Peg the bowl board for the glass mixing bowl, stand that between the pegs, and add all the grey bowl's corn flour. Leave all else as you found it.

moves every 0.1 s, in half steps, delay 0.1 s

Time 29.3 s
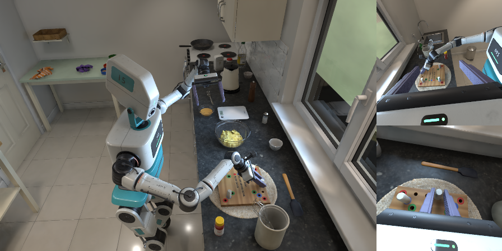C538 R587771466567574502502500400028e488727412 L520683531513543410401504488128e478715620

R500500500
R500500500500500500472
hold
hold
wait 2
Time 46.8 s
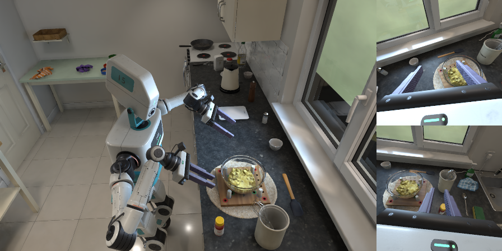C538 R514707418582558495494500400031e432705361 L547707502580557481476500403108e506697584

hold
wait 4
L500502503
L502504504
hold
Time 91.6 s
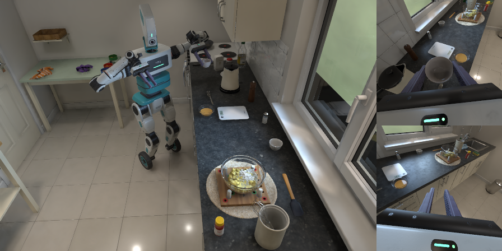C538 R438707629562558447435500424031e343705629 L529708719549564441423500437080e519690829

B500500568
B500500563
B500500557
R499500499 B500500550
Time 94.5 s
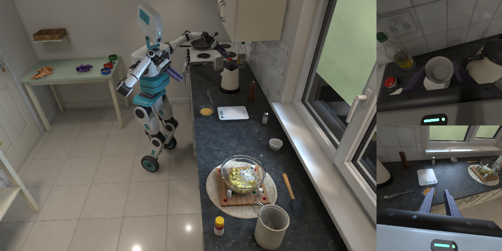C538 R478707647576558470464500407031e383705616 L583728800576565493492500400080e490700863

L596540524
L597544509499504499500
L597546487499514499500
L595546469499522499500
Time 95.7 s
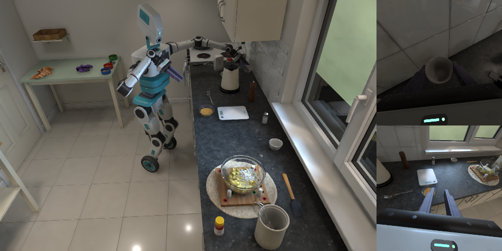C538 R478707647576558470464500407031e383705616 L632763789571564471462500407080e514709833

L507554495
L504544496
L501528499
L499520499
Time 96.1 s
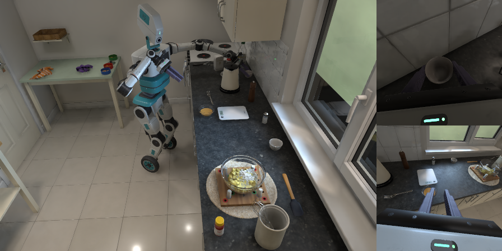C538 R478707647576558471464500407031e383705616 L633774788571564471462500407080e515714830

L500510500
hold
hold
L499506501500500503525
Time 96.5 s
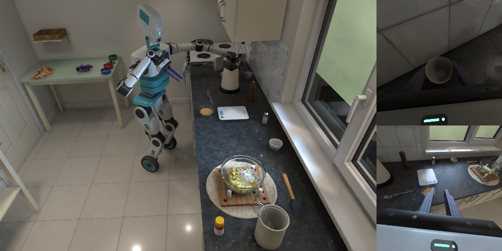C538 R477707646576558471464500407031e383705616 L633775788572564471463500407080e515715829

hold
hold
hold
hold
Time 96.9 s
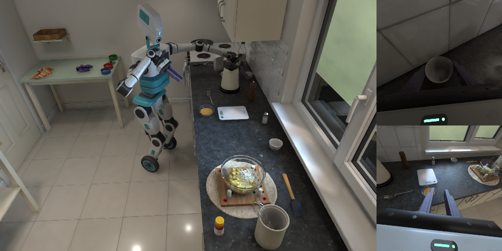C538 R478707646576558471464500407031e383705616 L633776788571565471463500407104e515715829

hold
L499496499
L497488500
L495476503e494478513
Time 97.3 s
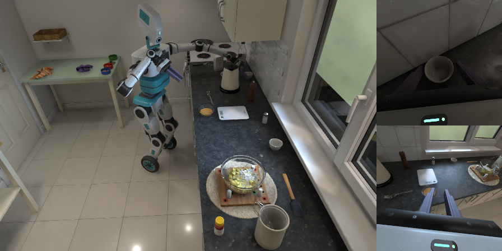C538 R478707646576558471464500407031e383705616 L633775788571565471462500407105e515714830

L486460506e490466526
L482442505e485462532
L479430508500500500500e482462535
L481424507e483464531
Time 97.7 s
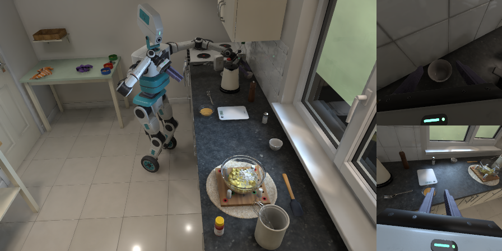C538 R478707646576558470464500407031e383705616 L629763790571564471463500407105e512706836

L485420505e486466522
L489416503
L492420503
L495428503
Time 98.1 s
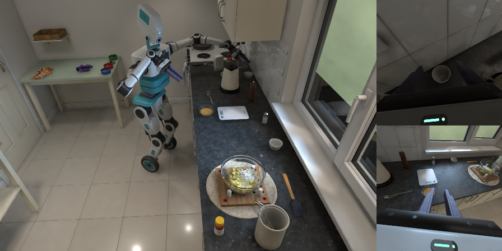C538 R478707646576558471464500407031e384705616 L627745791571564471463500407105e510700840

L496448502
L497468500
L500486500
hold
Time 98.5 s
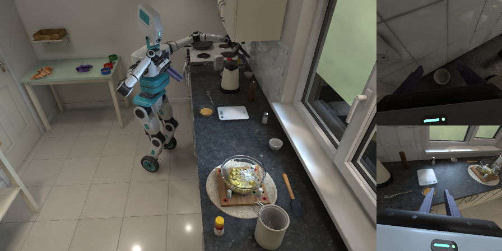C538 R478707646576558471464500407031e384705616 L626737791571564471462500407105e509697840

hold
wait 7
L500498500
hold
hold
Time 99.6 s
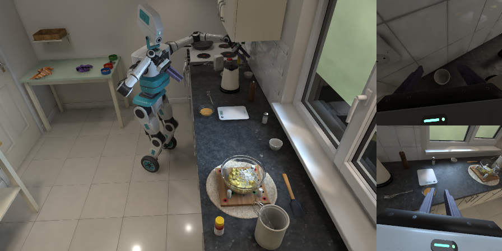C538 R478707647576558471464500407031e384705616 L626737791571564471462500407105e509697840

L500500500
hold
hold
hold
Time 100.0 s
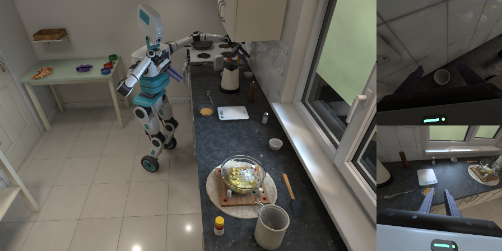C538 R478707647576558471464500407031e384705616 L626737791571564471462500407105e509697840

done
